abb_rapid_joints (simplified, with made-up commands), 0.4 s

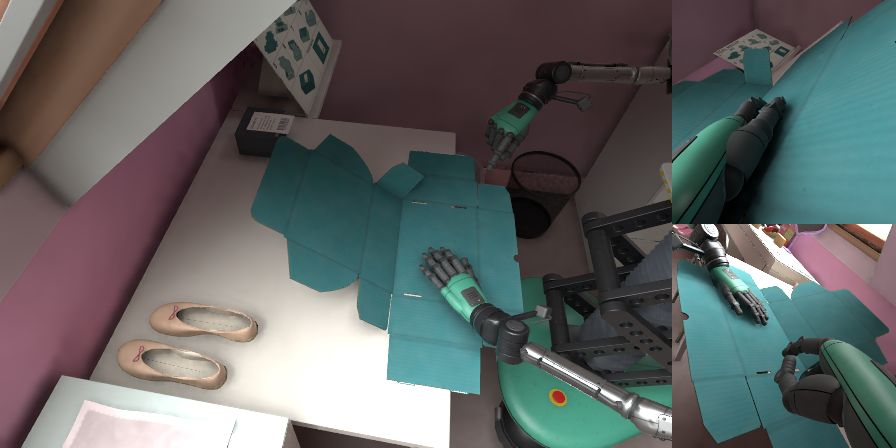R joints -24 41 15 131 76 -55 -42, 363 -213 794, 15 23 -96, 63 73 27, 0, tips 33 78 95, 29 109 121, 5 40 64, -10 38 59, -22 38 54. L joints 17 44 -46 94 109 -18 -79, 446 87 650, 26 -38 -89, -49 74 -46, 28, tips 55 -103 76, 27 -142 96, 5 -150 105, -18 -144 98, -40 -123 85. Torso joints 217. Base. Camera 595 624 1539, 13 -61 -78, -98 -18 -2
T_ROB_R: MoveAbsJ [-24.4,40.6,14.7,130.7,76.3,-54.7,-41.6], v10, fine, tool0;
T_ROB_R: g_MoveTo 0.0;
T_ROB_R: Set_thumb [32.5,77.9,94.7];
T_ROB_R: Set_index [28.6,109.3,121.3];
T_ROB_R: Set_middle [5.4,40.4,63.8];
T_ROB_R: Set_ring [-10.0,37.9,59.0];
T_ROB_R: Set_little [-21.9,37.5,54.1];
T_ROB_L: MoveAbsJ [16.5,44.1,-45.6,93.7,108.7,-18.3,-78.9], v10, fine, tool0;
T_ROB_L: g_MoveTo 27.8;
T_ROB_L: Set_thumb [55.0,-103.0,76.1];
T_ROB_L: Set_index [26.8,-141.7,96.1];
T_ROB_L: Set_middle [4.5,-150.0,105.0];
T_ROB_L: Set_ring [-17.6,-144.0,98.3];
T_ROB_L: Set_little [-40.2,-122.8,85.1];
Set_torso [217.4];
Set_base [0.0,0.0,0.0];

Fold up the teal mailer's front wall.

T_ROB_R: MoveAbsJ [-49.6,18.0,14.8,133.1,84.6,-37.4,-75.3], v300, fine, tool0;
T_ROB_R: Set_thumb [32.9,78.3,94.6];
T_ROB_R: Set_index [28.7,109.9,121.2];
T_ROB_R: Set_middle [5.4,40.4,63.7];
T_ROB_R: Set_ring [-10.0,38.0,59.0];
T_ROB_R: Set_little [-21.7,37.3,54.6];
T_ROB_L: MoveAbsJ [31.7,41.1,-45.0,77.6,112.2,-48.9,-88.4], v200, fine, tool0;
T_ROB_L: g_MoveTo 29.3;
T_ROB_L: Set_thumb [55.8,-104.0,74.8];
T_ROB_L: Set_index [26.8,-144.4,95.4];
T_ROB_L: Set_middle [4.5,-152.5,103.2];
T_ROB_L: Set_ring [-17.6,-145.0,97.5];
T_ROB_L: Set_little [-40.3,-123.4,84.7];
Set_base [-0.1,0.1,0.0];
